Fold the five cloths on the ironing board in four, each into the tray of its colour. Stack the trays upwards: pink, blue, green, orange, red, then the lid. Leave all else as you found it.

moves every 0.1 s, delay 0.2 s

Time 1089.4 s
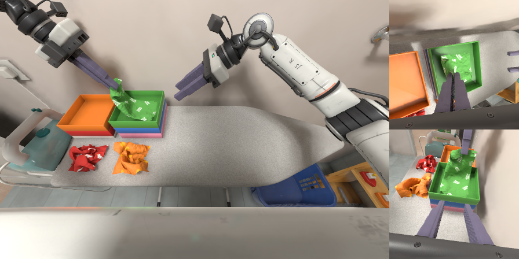C555 R488579340424564500500500600044e593562295 L435577343547588500588453500004e381528271 E500555

hold
R492501500
R484502500 L500500500500500501500
R479503500 L499500500
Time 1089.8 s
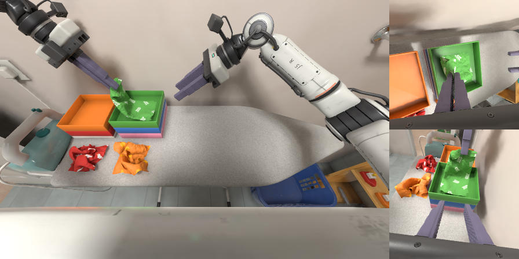C555 R488579340423564500500500600044e592563295 L435577343547588500588453500004e381528271 E500555

R479504499 L499500500500500502500e501495500
R478505499
R477505500 L500499499500500502500
R476506500 L500500499500500502500
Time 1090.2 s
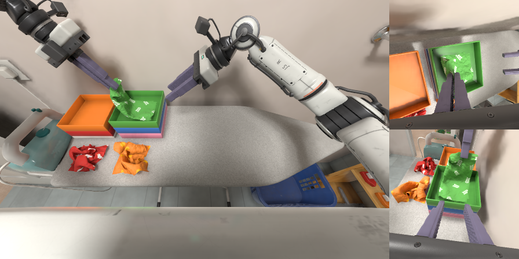C555 R477581339423564499499500600044e586563297 L435577343545589500589455500004e381527272 E500555

R476507500 L500500500500500502500
R475507499 L500500500500500502500
R475507499 L499500499500500502500
R475508499 L499500499500500502500
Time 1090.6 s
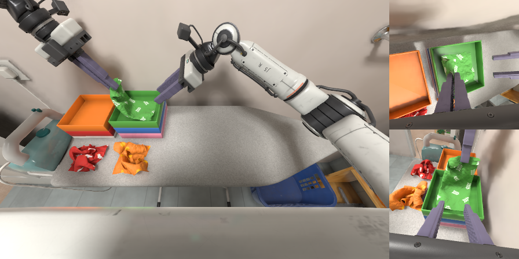C555 R468584339423564499499500600044e578563299 L435577342542591500591458501004e382526272 E500555

R475508500 L500500499500500503500
R475509500 L500501500500500503500
R476509499 L499501500500500503500
R477510499 L499501499500500503500
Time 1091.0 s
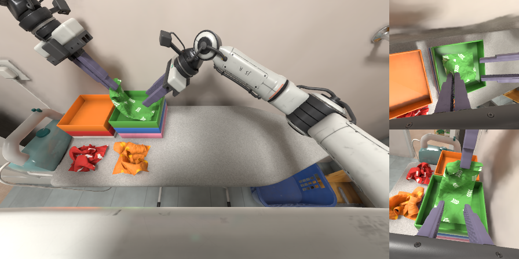C555 R455588339424564499499500600044e568563300 L435577342538592500592462500004e382525272 E500555

R478511499 L500501499500500504500
R481512499 L500501499500500505500
R484512500 L500501499500500505500
R486513501 L500501499500500506500
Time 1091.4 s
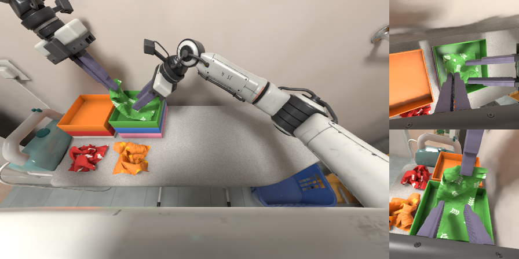C555 R447592338424564499499500600044e560564300 L434578342534594500594466501004e383524273 E500555

R488513500 L500501499500500507500
R493508500 L500501499500500505500
hold
hold
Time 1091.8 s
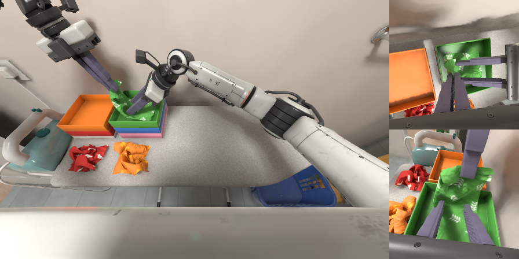C555 R441597338424564499499500600044e555566299 L434578341525597500597475501004e384523274 E500555

hold
R501502500
R501503500
hold
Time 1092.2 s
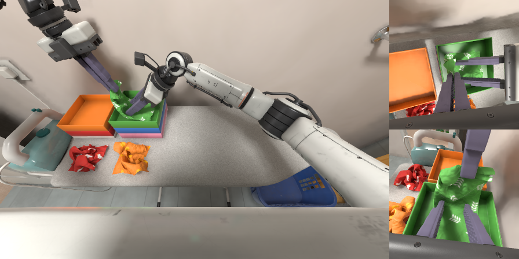C555 R441598338423564500500500600044e556566299 L434578341524597500597476501004e384523274 E500555

R500501500
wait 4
R499501500
R498502500
hold
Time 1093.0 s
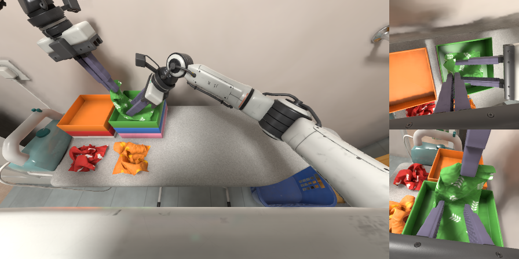C555 R441598338423564500500500600044e556566299 L434578341524597500597476501004e384523274 E500555

R499502500
R499502500
R499503500
hold
R499503500500500500500
L500500500
hold
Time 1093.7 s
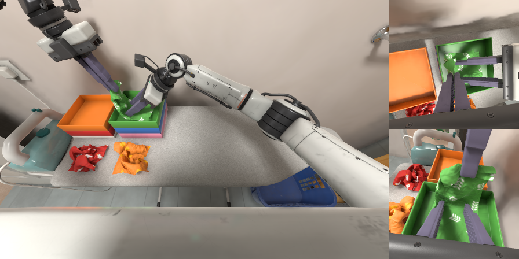C555 R440598339423564500500500600044e555566299 L434578341524597500597476501004e384523274 E500555

L500499500500500501500
L501498500500500502500
L503497500500500503500
L503497500500500504500
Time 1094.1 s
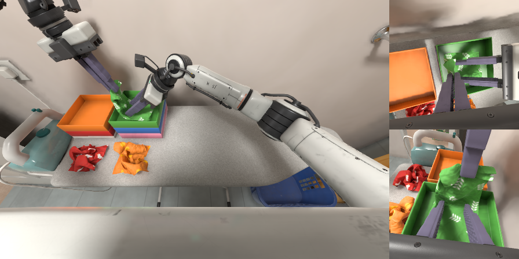C555 R440598338423564500500500600044e555567299 L435578341523597501597477500004e385522275 E500555

L503497499500500504500
R500503500 L503497499499500504500
L504497500499500504500
L504498500500500504500
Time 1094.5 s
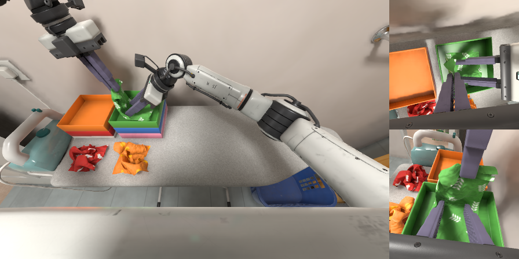C555 R440598338423564500500500600044e555567299 L436577341518598501598482501004e387520276 E500555

L504498499500500504500
L504497499500501504500
L505498500500500504500
L505499500500500503500
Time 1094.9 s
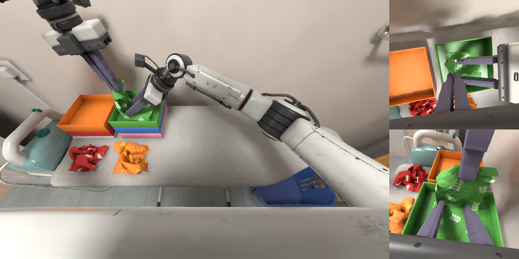C555 R440598338423564499500500600044e555567299 L438576340512599500599488500004e389519278 E500555

L505499500499500503500
L504499500499500503500
L504500501500500503500
L504500500500500503500
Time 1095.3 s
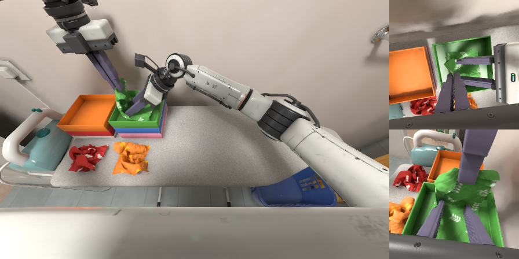C555 R440598338423563499500500600044e555567299 L440576340507600499600493500004e392517280 E500555

L505500500500500503500
L505500500500500503500
L505500500500500503500
L505500500500500503500e507493503
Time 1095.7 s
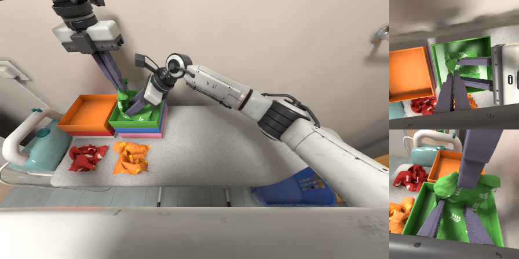C555 R440598338423563499500500600044e555567299 L442576340503600500600497500004e394516282 E500555

L505500500
L505500500500500502500
L505500500500500503500
L505500500500500503500
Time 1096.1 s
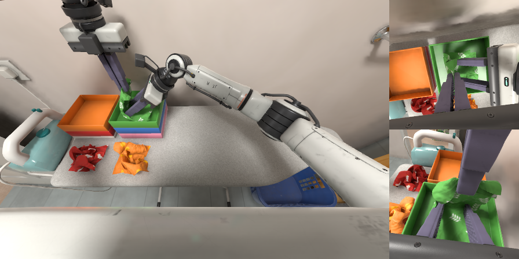C555 R440598338423564499500500600044e555567299 L444577340498600500600502500004e397514283 E500555

L505500500499500503500
L504501500
L505502500500500502500
L505502500501500502500
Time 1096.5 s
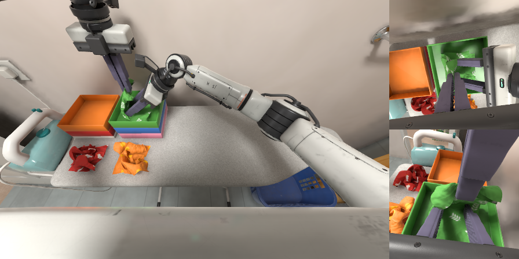C555 R440598338423564500500500600044e555567299 L446577340494600499600506500004e400513285 E500555

L505502500500500502500
L504502500500500502500
L504503500500500502500
L504502500500500502500
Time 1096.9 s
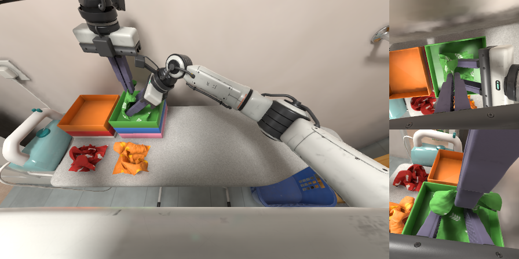C555 R440598338423564500500500600044e555567299 L448578340491600500600509500004e402513287 E500555

L505503500500500502500
L505503500500500502500
L503502500
hold
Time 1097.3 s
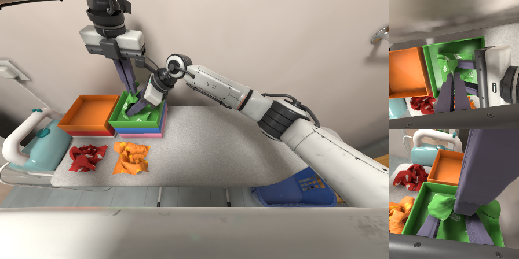C555 R440598338423564500500500600044e555567299 L450580340488599500599512500004e404513288 E500555

hold
hold
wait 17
R504499500 L500501500
R507495500 L501502500500501501500
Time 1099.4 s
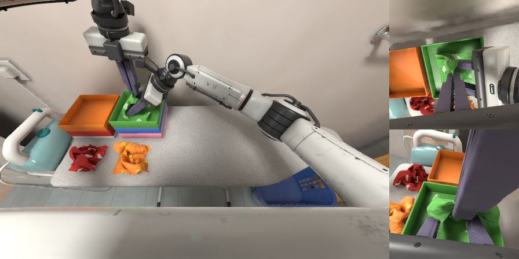C555 R440598338423564500499500600044e555567299 L451580340488599500599512500004e404513288 E500555

R509492501 L501503500
R510492500500500499500 L500504500
R511495500 L500505500500501501500
R511496500 L500505499
